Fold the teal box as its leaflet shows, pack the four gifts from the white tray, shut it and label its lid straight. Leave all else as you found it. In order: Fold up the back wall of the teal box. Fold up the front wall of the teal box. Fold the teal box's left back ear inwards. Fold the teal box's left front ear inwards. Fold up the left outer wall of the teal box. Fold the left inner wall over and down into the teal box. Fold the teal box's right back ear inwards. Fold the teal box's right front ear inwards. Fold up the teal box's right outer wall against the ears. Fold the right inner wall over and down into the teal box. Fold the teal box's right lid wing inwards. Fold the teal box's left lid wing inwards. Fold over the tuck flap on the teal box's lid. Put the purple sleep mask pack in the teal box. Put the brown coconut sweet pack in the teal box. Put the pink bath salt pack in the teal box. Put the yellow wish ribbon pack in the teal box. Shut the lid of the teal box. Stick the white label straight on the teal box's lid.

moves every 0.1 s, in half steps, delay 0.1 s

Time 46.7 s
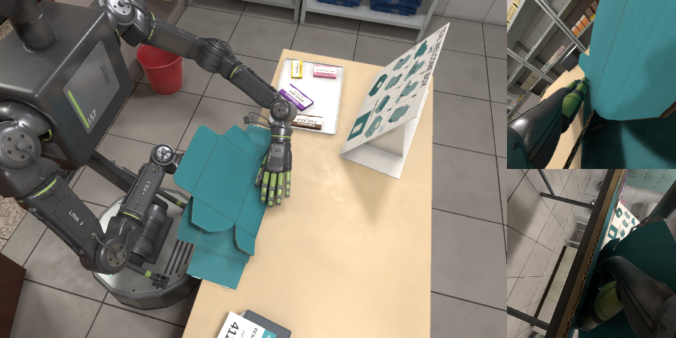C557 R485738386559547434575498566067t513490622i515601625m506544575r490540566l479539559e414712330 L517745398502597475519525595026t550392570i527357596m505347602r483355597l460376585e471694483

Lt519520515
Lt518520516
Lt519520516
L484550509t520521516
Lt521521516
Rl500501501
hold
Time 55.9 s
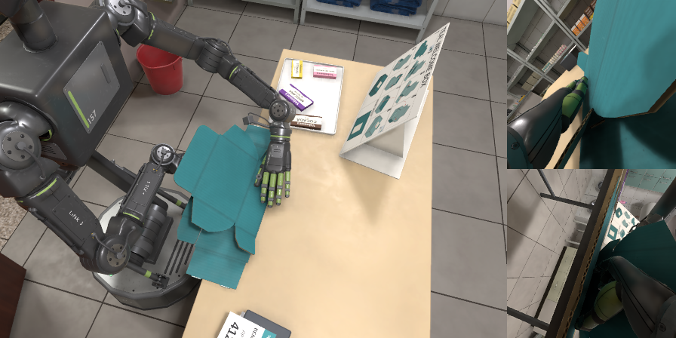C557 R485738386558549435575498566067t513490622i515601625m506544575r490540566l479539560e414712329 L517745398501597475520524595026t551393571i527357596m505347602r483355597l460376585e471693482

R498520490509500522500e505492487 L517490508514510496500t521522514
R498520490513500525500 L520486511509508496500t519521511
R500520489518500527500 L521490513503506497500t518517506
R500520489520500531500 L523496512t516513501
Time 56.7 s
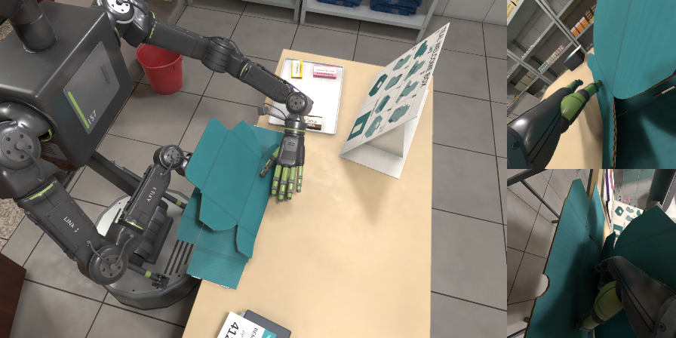C557 R486737386541580456575498566067t514490622i516600625m506544575r490540566l479539560e415709323 L526739400497597477522523595044t570411583i527357596m505347602r483355597l460376585e476688476

R501526487523500534500 L528500510492498497500t497496498
R500526489520500531500 L527500508493496499500t495494497
R498528490516500528500 L523502508495496498500t493492496
R496528491513500525500i507491502 L521502508495496498500t494494497
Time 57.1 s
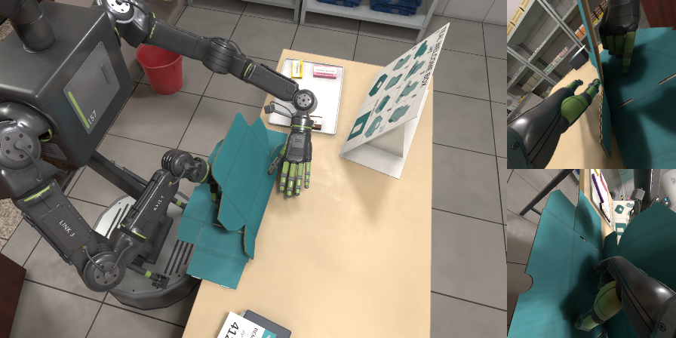C557 R487737385527592472576498565068t515489622i518600625m506544575r490540566l479539560e416706319 L531739402499596472521528594039t567406580i527357596m505347602r483355597l460376585e477688474

R496530491512500523500 L519502509495496498500t495495498
R497530493509500522500 L517502510497494499500t492495498
R495530493509500522500 L517504508497494499500
R494530492509500522500t503503500 L517506508497496499500t495497498
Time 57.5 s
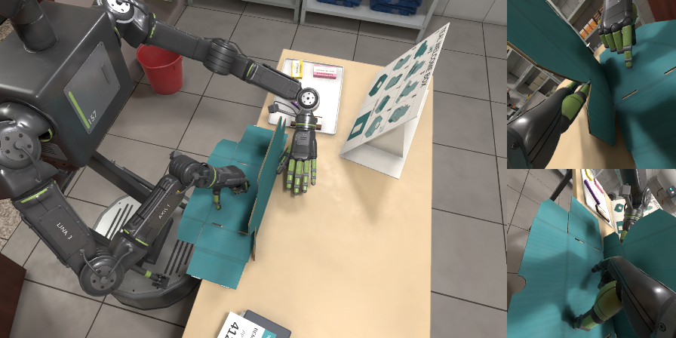C557 R488737385517597484576498565068t516489622i519599625m506544575r490540566l479539560e417705317 L535739404501595469517531594032t559399576i527357596m505347602r483355597l460376585e478688473

R494530492509498522500 L514506507498496501500
R493530494507498521500t502503501 L515504509498494501500
R492530497506500519500i502491502 L517506510497492499500
R492530497505500517500 L520508517497492499500
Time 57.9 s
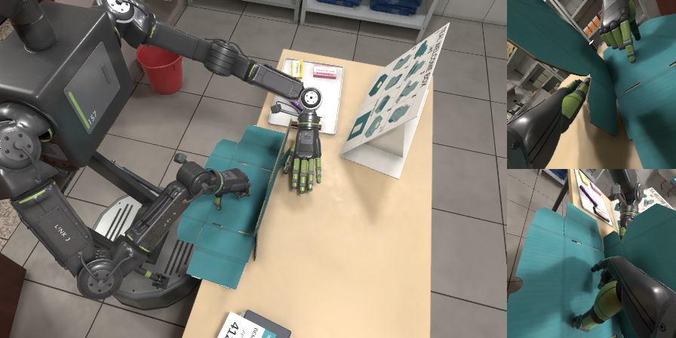C557 R488737384507600495576498565068t518489622i520600625m506544575r490540566l479539560e417703315 L539741405502594467514532594030t555397575i527357596m505347602r483355597l460376585e478687472

R491530495504498515500i501492502 L520508526498490501500
R491530495501498513500i501492502 L525504548498488501500
Rt501502500i500492502 L533504573500484500500
Rt501502500 L537502586502484499500
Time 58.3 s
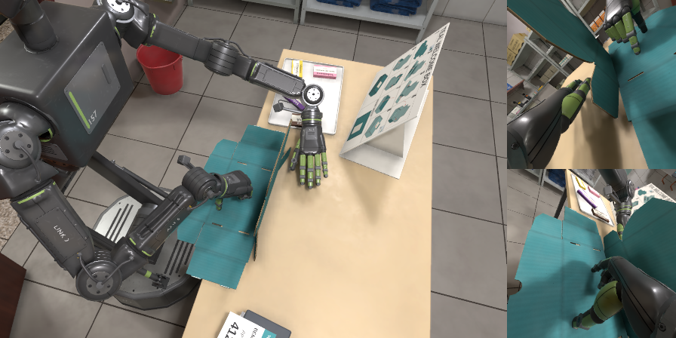C557 R488737384502600501576498565067t517490623i519600626m506544575r490540566l479539560e417703315 L544742413504594466506534594030t555397575i527357596m505347602r483355597l460376585e478686474

R490528498494500507500 L537500586504484498500
R490516498t503503501 L527498573504486500500
R490496498t502502500i500492501 L512496549503492501500
R492478497i500491502 L505494537502496499500e498490525
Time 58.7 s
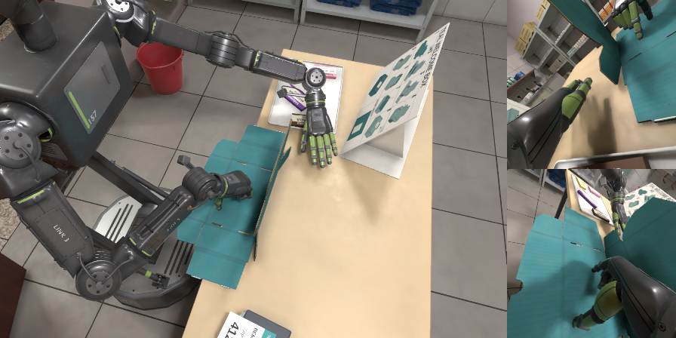C557 R488737384501600500576499565066t518491623i518600626m506544575r490540566l479539560e417703314 L551743430508595468495532595030t555397575i527357596m505347602r483355597l460376585e479684478

R493464494494498502500t498498500i499494501 L499492533504496498500e497492528
R496464480495488498500t496496500i497507498 L495492535504496500500e494496527
R497478462495476493500i497512497 L494492531504494500500e491500525
R496492450493470490500i498512497 L490494528504492500500e483506536
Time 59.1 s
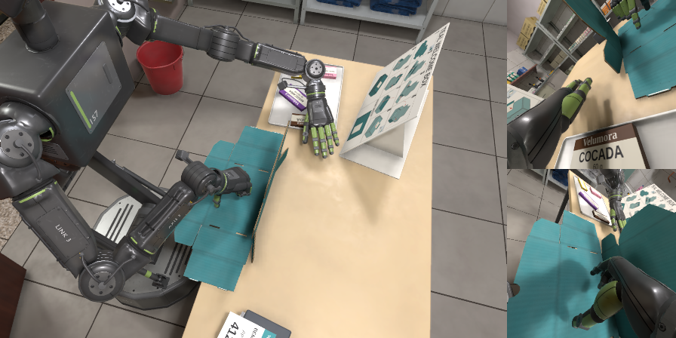C557 R487731381501600497572502570066t516489623i517596626m506544575r490540566l479539560e419699310 L552742438509595471493530595030t555397575i527357596m505347602r483355597l460376585e477683485

R497494447493468490500 L486492528504490500500
R497496447493468490500 L479492527504490500500
R497494447493470490500 L476490525504488500500
R497496447493468490500 L476490525504488500500
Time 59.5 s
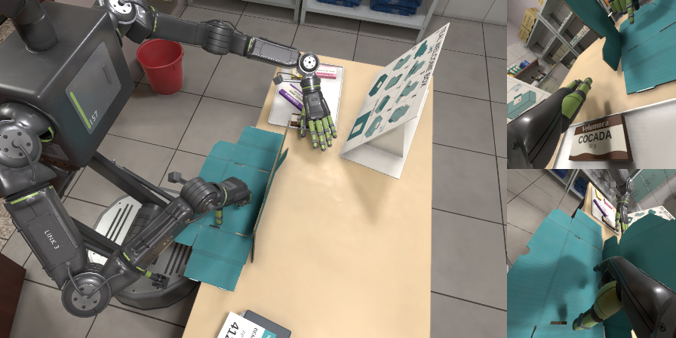C557 R487730369510599493553500585072t515488623i515605624m506544575r490540566l479539560e415693301 L549740444511596475485526595030t555397575i527357596m505347602r483355597l460376585e471685496

R496496450493468490500 L476490525503488501500
R498496464495478493500 L483494516503492501500
R499498483 L492496506
R498498496
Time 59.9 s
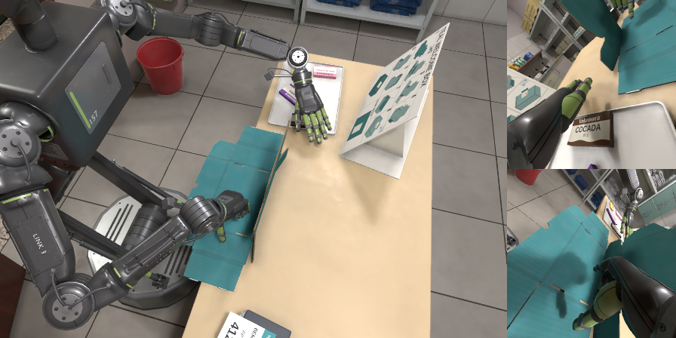C557 R487729360518598492536501593072t515488623i515605624m506544575r490540566l479539560e412689297 L545739449512597478478524595030t555397575i527357596m505347602r483355597l460376585e467684503

hold
hold
L497498499
hold
R496502500 L495498498
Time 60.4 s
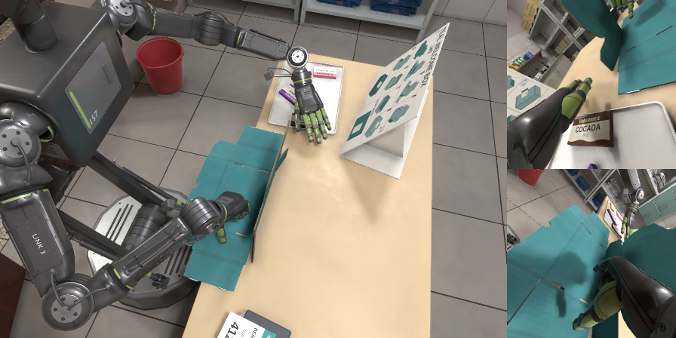C557 R487729360517598492536501593072t515488623i515605624m506544575r490540566l479539560e412689297 L545739449512597478478524595030t555397575i527357596m505347602r483355597l460376585e467684503

L495496498
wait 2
L497498499
hold
Rm500500501
Ri503501500m499502515
